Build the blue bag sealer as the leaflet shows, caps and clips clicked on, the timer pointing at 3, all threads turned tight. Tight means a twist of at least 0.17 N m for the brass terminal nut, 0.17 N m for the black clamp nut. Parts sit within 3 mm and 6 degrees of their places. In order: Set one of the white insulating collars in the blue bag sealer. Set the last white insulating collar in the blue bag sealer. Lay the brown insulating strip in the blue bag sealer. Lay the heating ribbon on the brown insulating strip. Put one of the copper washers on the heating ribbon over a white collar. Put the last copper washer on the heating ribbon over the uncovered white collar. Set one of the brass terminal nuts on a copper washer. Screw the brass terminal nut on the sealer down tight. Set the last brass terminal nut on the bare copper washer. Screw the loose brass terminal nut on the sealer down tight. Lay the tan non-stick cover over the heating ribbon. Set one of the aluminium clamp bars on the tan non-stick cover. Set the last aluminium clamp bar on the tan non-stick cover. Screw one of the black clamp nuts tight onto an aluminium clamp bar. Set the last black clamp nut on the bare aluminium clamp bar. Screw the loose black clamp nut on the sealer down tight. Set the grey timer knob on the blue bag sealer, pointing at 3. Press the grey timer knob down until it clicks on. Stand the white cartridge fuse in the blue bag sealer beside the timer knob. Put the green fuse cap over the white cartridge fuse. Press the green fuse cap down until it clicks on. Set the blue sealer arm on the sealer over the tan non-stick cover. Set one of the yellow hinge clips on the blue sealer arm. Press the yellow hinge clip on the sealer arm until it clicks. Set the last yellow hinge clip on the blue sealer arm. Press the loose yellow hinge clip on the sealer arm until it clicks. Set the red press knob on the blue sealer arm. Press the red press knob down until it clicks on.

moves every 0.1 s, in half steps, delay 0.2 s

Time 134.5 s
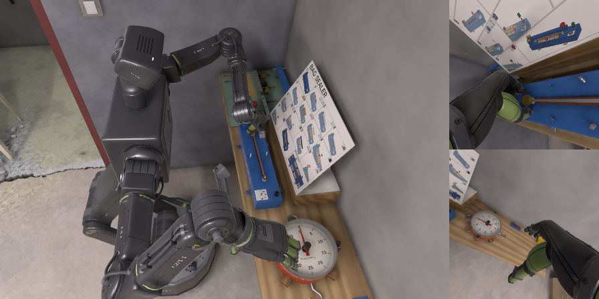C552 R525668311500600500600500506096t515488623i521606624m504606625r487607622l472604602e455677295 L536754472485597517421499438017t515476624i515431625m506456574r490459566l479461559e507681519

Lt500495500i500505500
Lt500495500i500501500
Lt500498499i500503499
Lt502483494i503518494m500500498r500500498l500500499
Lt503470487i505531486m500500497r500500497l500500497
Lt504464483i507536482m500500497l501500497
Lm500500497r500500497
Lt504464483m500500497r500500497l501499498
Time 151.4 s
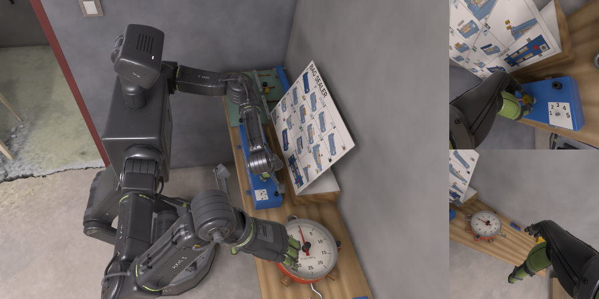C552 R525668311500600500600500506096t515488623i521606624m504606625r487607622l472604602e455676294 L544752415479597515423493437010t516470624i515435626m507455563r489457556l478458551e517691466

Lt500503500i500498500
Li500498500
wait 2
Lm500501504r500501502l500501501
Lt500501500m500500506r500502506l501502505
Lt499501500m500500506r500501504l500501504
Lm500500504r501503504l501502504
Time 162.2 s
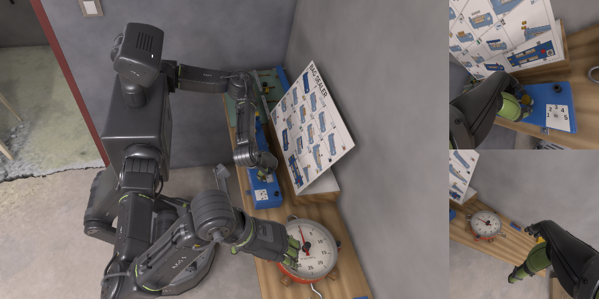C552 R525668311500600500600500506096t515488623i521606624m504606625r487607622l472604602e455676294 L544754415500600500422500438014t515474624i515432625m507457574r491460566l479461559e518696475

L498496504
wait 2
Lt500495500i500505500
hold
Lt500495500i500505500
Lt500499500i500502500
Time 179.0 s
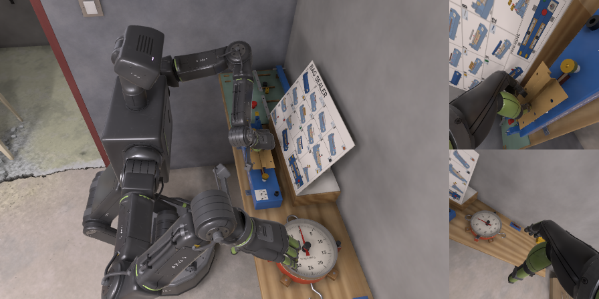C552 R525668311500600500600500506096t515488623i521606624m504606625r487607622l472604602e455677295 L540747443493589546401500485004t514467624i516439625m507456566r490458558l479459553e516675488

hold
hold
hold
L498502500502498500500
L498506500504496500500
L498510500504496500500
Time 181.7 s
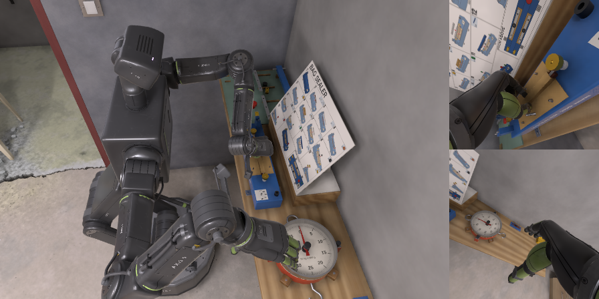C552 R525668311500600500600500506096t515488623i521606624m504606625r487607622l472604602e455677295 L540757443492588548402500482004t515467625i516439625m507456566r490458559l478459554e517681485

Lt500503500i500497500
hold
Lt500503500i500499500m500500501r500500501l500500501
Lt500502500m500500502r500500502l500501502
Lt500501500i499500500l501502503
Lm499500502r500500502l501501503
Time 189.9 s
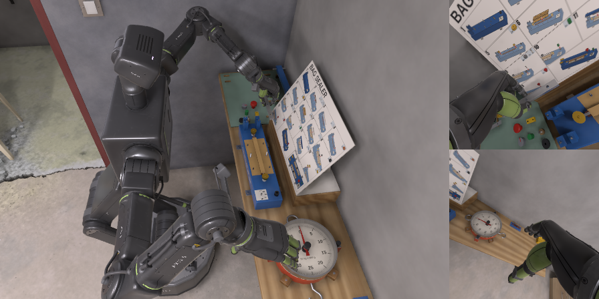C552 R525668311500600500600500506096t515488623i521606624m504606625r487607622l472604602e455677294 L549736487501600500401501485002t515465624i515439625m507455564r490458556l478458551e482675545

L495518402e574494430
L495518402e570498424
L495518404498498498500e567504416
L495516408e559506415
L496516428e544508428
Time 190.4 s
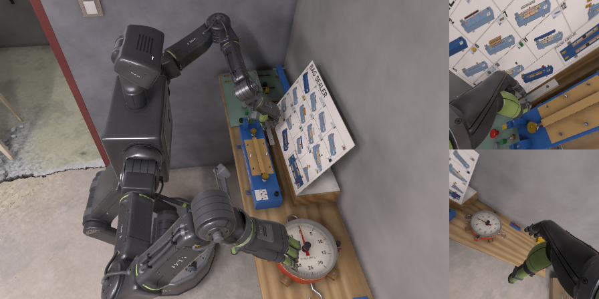C552 R525668311500600500600500506096t515488623i521606624m504606625r487607622l472604602e455677294 L549741462501600500401501485002t515465624i515439625m507455564r490458556l478458551e499674529

L497516450
L495518476
L496520496t503484494m500500499r500499499
L498514504
hold
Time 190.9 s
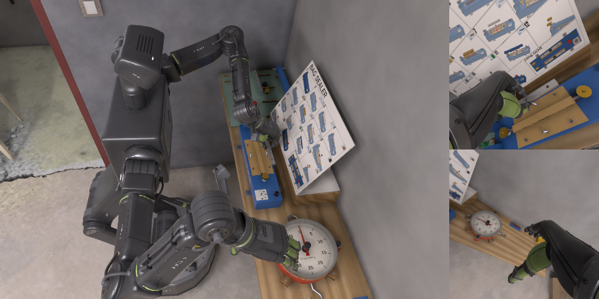C552 R525668311500600500600500506096t515488623i521606624m504606625r487607622l472604602e455677294 L548746444502600499401502484002t515465624i515439625m507455564r490458556l478458551e509676514

hold
hold
L496500502502504498500
L496502504502508498500
L498506506502508500500
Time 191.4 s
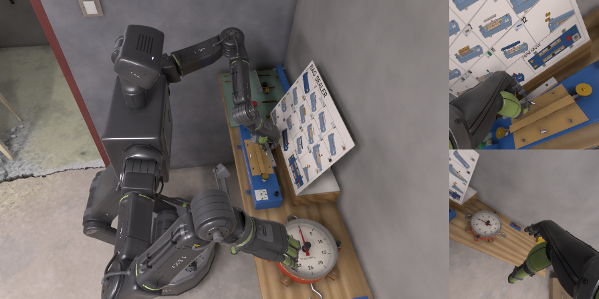C552 R525668311500600500600500506096t515488623i521606624m504606625r487607622l472604602e455677294 L548748444502600499401502484002t517465624i515439625m507455563r490457556l478458551e510677514

L498508506502506500500
hold
L498500502500502500500
hold
hold
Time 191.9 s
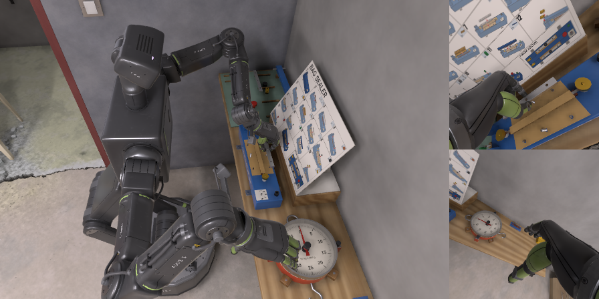C552 R525668311500600500600500506096t515488623i521606624m504606625r487607622l472604602e455677294 L548750445503600501401503489002t517465624i515439625m507455563r490457555l478458551e509678514

L498502502t501485495
L496508502498502498500
L496510502
L498512502
L498514502
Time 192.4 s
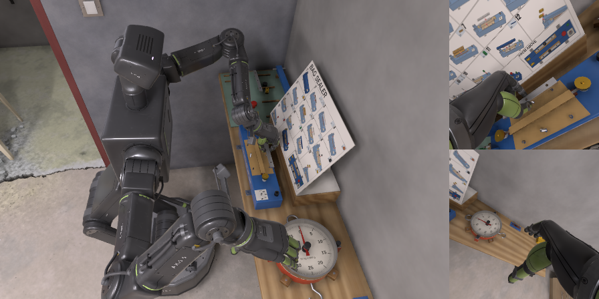C552 R525668311500600500600500506096t515488623i521606624m504606625r487607622l472604602e455677294 L548751445503600500401503491002t516465624i515439625m507455563r490457555l478458551e509679515

L498518500
L498516502e505504490
L498510502e502500494
L498504502
hold
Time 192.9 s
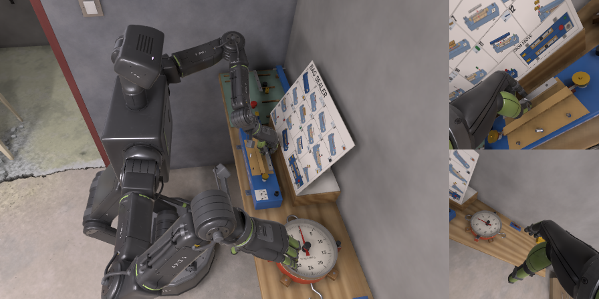C552 R525668311500600500600500506096t515488623i521606624m504606625r487607622l472604602e455677294 L548756445503600500400503491002t516465624i515439625m507455563r490457555l478458551e510681514

hold
hold
Lt500488497i502513496
Lt500496499i501504499
Lt500501500i500499500
Lt500504500i500497500
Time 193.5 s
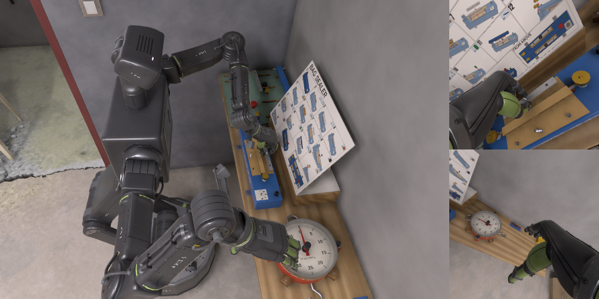C552 R525668311500600500600500506096t515488623i521606624m504606625r487607622l472604602e455677295 L548757445503600500400503491002t516465624i515439625m507455563r490457555l478458551e510682514

hold
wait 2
Lt500503500
Li500501500
Lt500504501
Lt500504501
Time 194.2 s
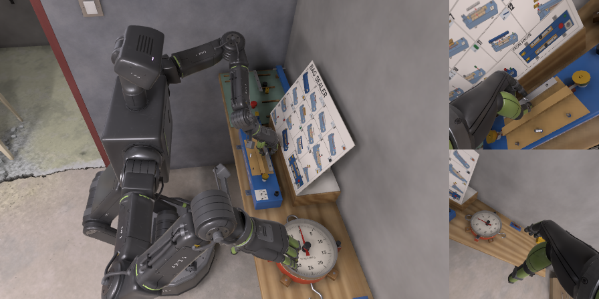C552 R525668311500600500600500506096t515488623i521606624m504606625r487607622l472604602e455677295 L548757445503600500400503491006t516467623i515436626m507455563r490457555l478458551e510682514

L498496502
L498486502t500504501
L498470502t500504501
L500448506
L499434514m500500502r500501502l500500502
L498444538500498500500t499500500m500501507r500502506l501502505e474466533
L498464566i500499500m500501505r500502504l501503505e463478552
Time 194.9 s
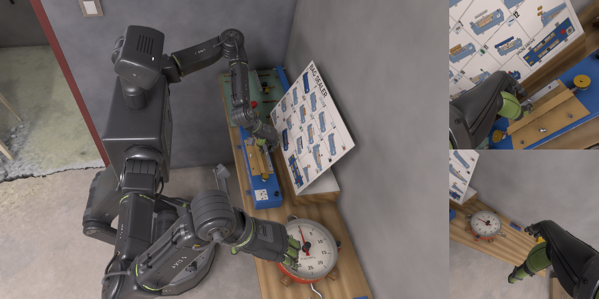C552 R525668311500600500600500506096t515488623i521606624m504606625r487607622l472604602e455677295 L548751445504600500400504491009t516471625i515436626m507455563r490457555l478458551e509678515

L499480590m500502506r500502507l501502505e448492575
L498488604500498502500m500502504l500500503e437502583
L498492608r500500504l500500503e432508578
L498496606m500500502r500500502e428510572
L496500606
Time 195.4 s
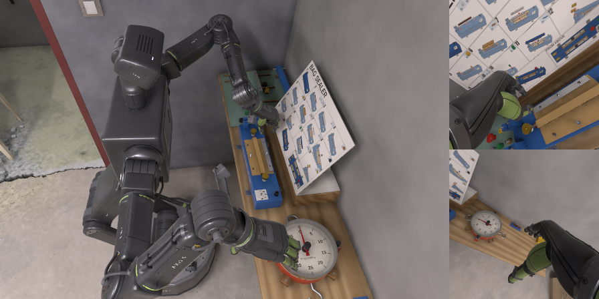C552 R525668311500600500600500506096t515488623i521606624m504606625r487607622l472604602e455677294 L548742464503600500401503489009t516471625i516435626m507458570r490460564l479461557e497674532

L496504606500498502500m500499501
L498510606m499499501
L498514606500498500500m499499501
L496520606500498500500m500499501e430526536
L496522606m500499501e436520527
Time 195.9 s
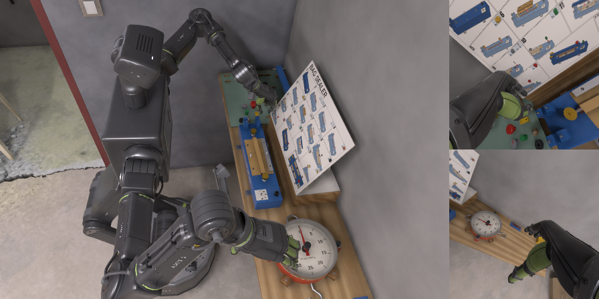C552 R525668311500600500600500506096t515488623i521606624m504606625r487607622l472604602e455677294 L548742493502600500401502488009t516471625i516435626m507458572r490460565l478461559e476679550

L498522604500498500500m500499501
L498522604
L498522604500498500500
L496524604500498502500
L496524602
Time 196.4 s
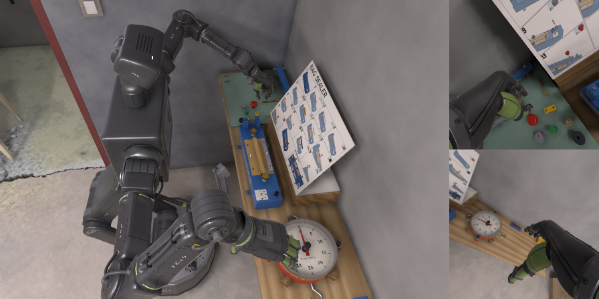C552 R525668311500600500600500506096t515488623i521606624m504606625r487607622l472604602e455677294 L548749521502600500401502487010t516471625i516435626m506456574r490460565l478461559e458686558

L498522602500498500500
L498522602
L498524602
L499522600502498500500
L497520596
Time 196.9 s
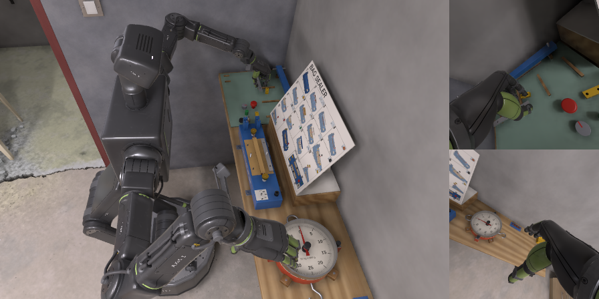C552 R525667311500600500600499506096t515488623i521606624m504606625r487607622l472604602e455677294 L548756553501600499401501485010t516471625i516435626m506456574r490460565l478461559e450691560

L498520576
L499520552500500500500
L501522526
L500524508
L498516500
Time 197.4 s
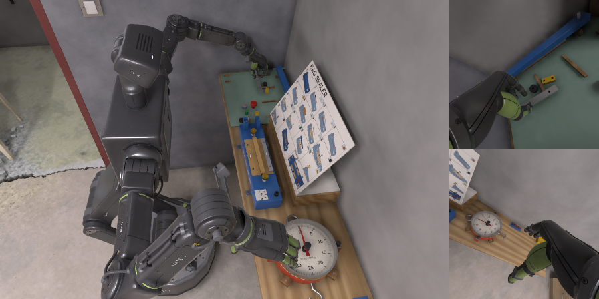C552 R525667311500600500600499506096t515488623i521606624m504606625r487607622l472604602e455677294 L548762572501600499401500484010t515471625i516435626m506456574r490460565l478461559e452692559

hold
hold
hold
hold
L498504498t499503500i499498500
L498512498
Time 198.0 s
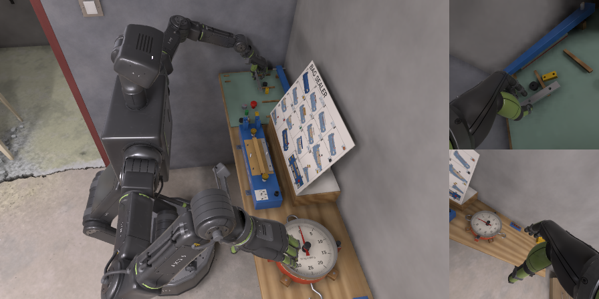C552 R525667311500600500600500506096t515488623i521606624m504606625r487607622l472604602e455677294 L548766573501600499401500484010t515471625i516435626m506456574r490460565l478461559e454693559

L498514498
L498510500t500501500i500499500
L498504500
hold
hold
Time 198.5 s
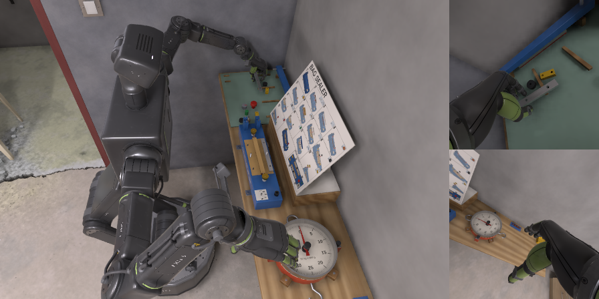C552 R525667311500600500600500506096t515488623i521606624m504606625r487607622l472604602e455677294 L548769573501600499401500484013t515474625i515433626m506456574r490460565l478461559e454693559

Lt500494500i500506500
hold
Lt500494500i500506500
Lt500495500i501506500
Lt500495500i501506500
Lt501494498i501507498
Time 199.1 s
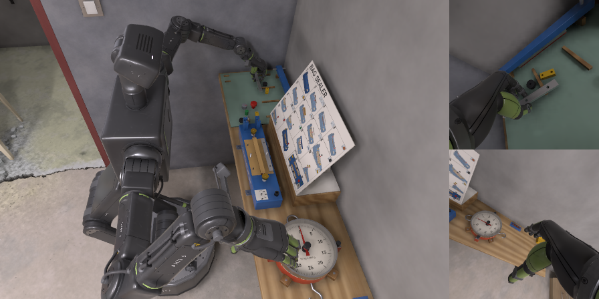C552 R525667311500600500600500506096t515488623i521606624m504606625r487607622l472604602e455677294 L548769573501600499401500484005t515468625i515439626m506456574r490460565l478461559e454693559

Lt501488495i502512495m500500497r500499498l501500498
Lt502482493i503517492r500500497
Lm500500497l501500497
Lt502482494i503517494m500500497r500500497
Lm500500497r500500497l500500498
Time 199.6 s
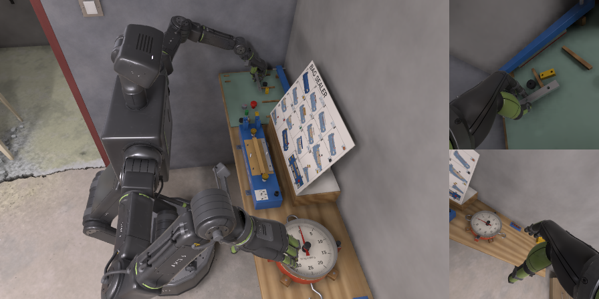C552 R525667311500600500600500506096t515488623i521606624m504606625r487607622l472604602e455677294 L548769573501600499401500484003t515467624i516441625m506456572r490460563l479461557e454693559

Li502516494m500500497l500500498
Lm500500497r500500497l500500498
hold
Lm500500497r499499497l500499498
L500492500
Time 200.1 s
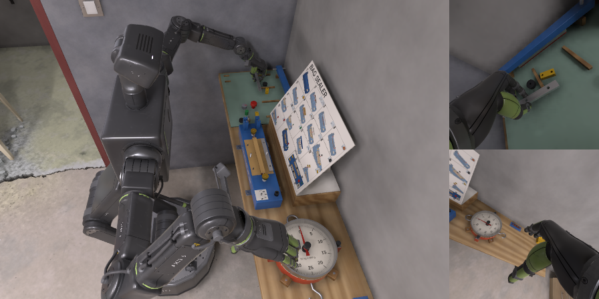C552 R525667311500600500600500506096t515488623i521606624m504606625r487607622l472604602e455677294 L548769573501600499401500484003t515467624i516441625m506456567r491460559l479461554e454693559

L498484500m500500497l500499498
L496470494
L497460484m500499498r500499499l500499499
L496458462
L496462434500498498500
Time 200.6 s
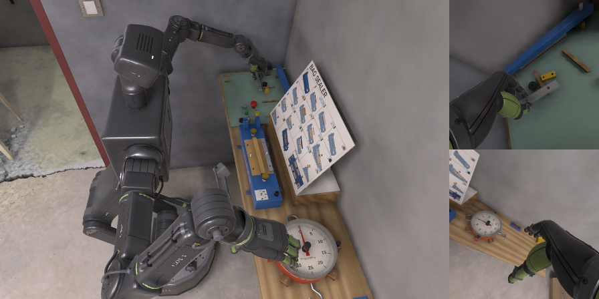C552 R525667311500600500600500506096t515488623i521606624m504606625r487607622l472604602e455677294 L548764572501600499401501484003t515467624i516441625m506456564r490459557l478459552e453693559

L495466412t503482494r500498499
L493468401
L494468397
Re500502500 L492466395e508488498
L494466397
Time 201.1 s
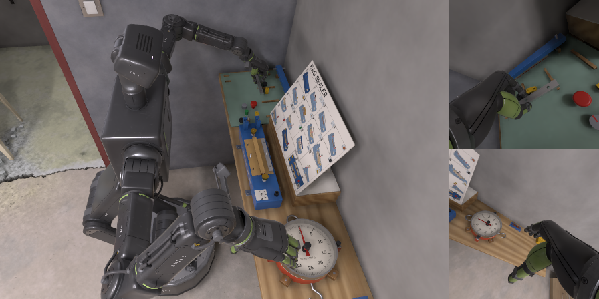C552 R525667311500600500600500506096t515488623i521606624m504606625r487607622l472604602e455677294 L547755551502600500401502483003t515467624i516441625m506455563r490457556l478459551e448692560

L493466399
L492470397
L494468397
L493468399e551478487
L494468397498500498500e555470483
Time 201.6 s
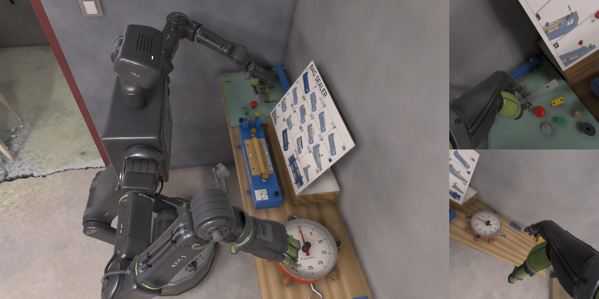C552 R525668311500600500600500506096t515488623i521606624m504606625r487607622l472604602e455677294 L544746520502600500401501483003t515467624i516441625m506455563r490457556l478459551e455688558

L492468397
L490472397500498500500
L490478397
L488484397e581468452
L484492395e581468446
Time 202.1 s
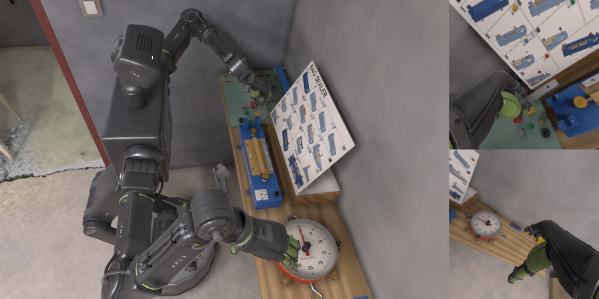C552 R525668311500600500600500506096t515488623i521606624m504606625r487607622l472604602e455677294 L542739495502600500402502482003t515467624i516441625m506455563r490457556l478459551e469682554

L480500395e584474436
L478506397e582482428
L476512399e581490418
L475518401500500498500e577494414
L475518403e571500406
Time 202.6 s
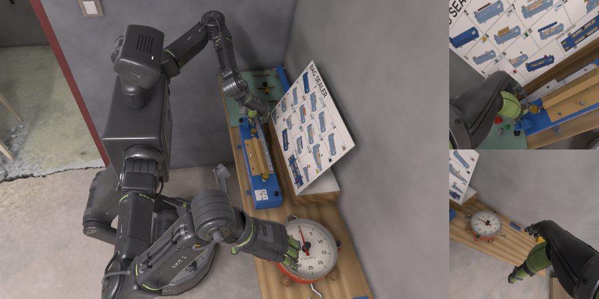C552 R525668311500600500600500506096t515488623i521606624m504606625r487607622l472604602e455677294 L538739466502600500402502482003t515467624i516441625m506455563r490457556l478459551e492674537

L477518415e557504413
L482516435498500500500
L488518461
L493522486
L496520500
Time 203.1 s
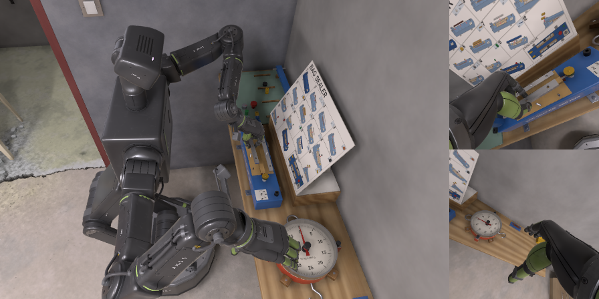C552 R525668311500600500600500506096t515488623i521606624m504606625r487607622l472604602e455677295 L532745442503600500402503482003t516467624i516441625m506455563r490457556l478459551e510676512

L498508504
hold
hold
L498502504500502500500
L498506506502504500500
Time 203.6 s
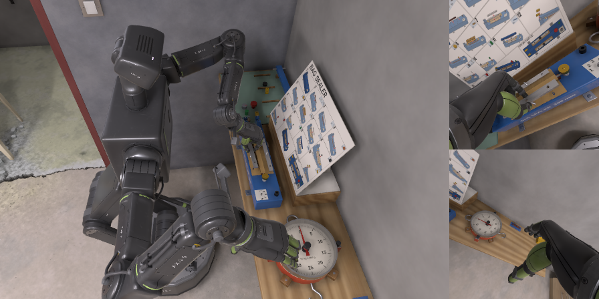C552 R525668311500600500600500506096t515488623i521606624m504606625r487607622l472604602e455677295 L532748442503600499402502482003t516467624i516441625m506455563r490457556l478459551e511678512

L498510504502504500500
L498510502
L498506502500502500500
hold
hold
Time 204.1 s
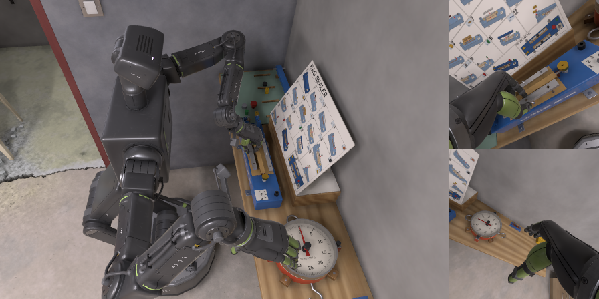C552 R525668311500600500600500506096t515488623i521606624m504606625r487607622l472604602e455677295 L532750443502600500401502485003t516467624i516441625m506455563r490457556l478459551e511679512

hold
hold
L500502502
L500506504
L498510502
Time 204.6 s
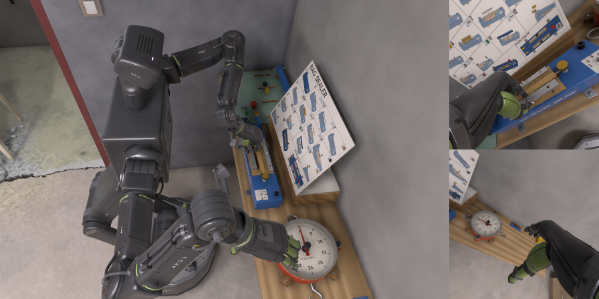C552 R525668311500600500600500506096t515488623i521606624m504606625r487607622l472604602e455677295 L532751443502600500401502485003t516467624i516441625m506455563r490457556l478459551e511679512

L498512502
L498514502
L498516502
L498514502
L498510502
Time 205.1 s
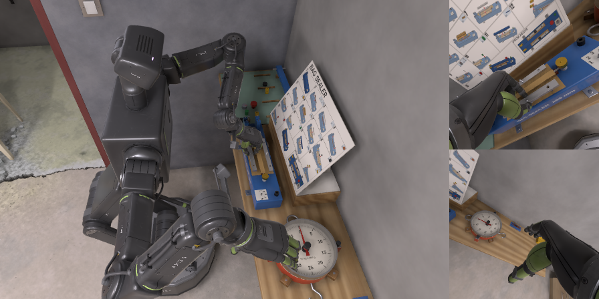C552 R525668311500600500600500506096t515488623i521606624m504606625r487607622l472604602e455677295 L532754443502600500401502485003t516467624i516441625m506455563r490457556l478459551e511681512

L498504502
hold
hold
Lt500491497i501509497
L498498502t500499500i500501500
Lt500502500i500498500
